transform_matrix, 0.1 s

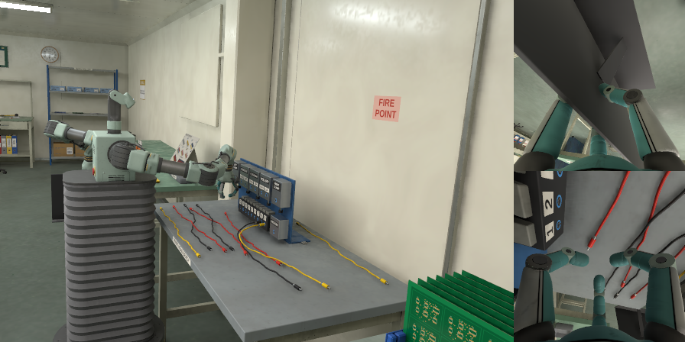R 568 -61 107, 2 11 -99, -98 20 0, 34, tips 0 -25 133, 22 12 132, -22 12 133. L -64 678 51, -2 25 -97, 3 -97 -25, 0, tips 0 7 146, 5 -6 146, -4 -6 145. Base. Camera -179 -2113 650, 40 90 -18, 91 -40 6
right matrix: -0.198 -0.980 0.022 0.568 -0.974 0.199 0.112 -0.061 -0.114 0.001 -0.994 0.107; gripper: 0.034; thumb: 0.000 -0.025 0.133; index: 0.022 0.012 0.132; middle: -0.022 0.012 0.133
left matrix: 0.999 0.033 -0.017 -0.064 0.036 -0.967 0.253 0.678 -0.008 -0.254 -0.967 0.051; gripper: 0.000; thumb: 0.000 0.007 0.146; index: 0.005 -0.006 0.146; middle: -0.004 -0.006 0.145
base: 0.000 0.000 0.000

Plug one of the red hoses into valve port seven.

right matrix: -0.190 -0.981 0.027 0.572 -0.974 0.192 0.118 -0.064 -0.121 -0.004 -0.993 0.056; gripper: 0.035; thumb: 0.000 -0.026 0.132; index: 0.021 0.012 0.132; middle: -0.022 0.012 0.132
left matrix: 0.999 0.033 -0.017 -0.064 0.036 -0.966 0.256 0.677 -0.008 -0.257 -0.966 0.055; gripper: 0.057; thumb: 0.000 -0.031 0.114; index: -0.035 0.021 0.097; middle: 0.034 0.020 0.099
